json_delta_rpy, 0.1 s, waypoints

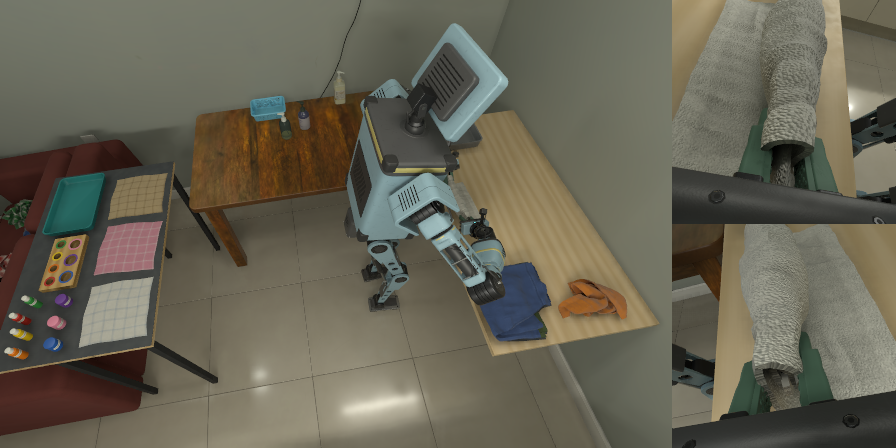R 322 -69 857, 1 85 -52, 100 0 1, 18. L 319 124 854, 0 -85 -52, -100 0 0, 16. Base. Camera -349 -890 2207, 5 55 -83, 99 -15 -4

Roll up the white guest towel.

{"right": {"position": {"x": 4.0, "y": -0.1, "z": 25.1}, "rotation": {"roll": 6.2, "pitch": 3.8, "yaw": -1.6}, "grip": 0.09}, "left": {"position": {"x": 4.5, "y": -0.3, "z": 24.6}, "rotation": {"roll": -5.8, "pitch": 4.0, "yaw": 1.7}, "grip": 0.09}, "base": {"forward": 0.0, "left": -0.1, "turn_left": 0.0}}
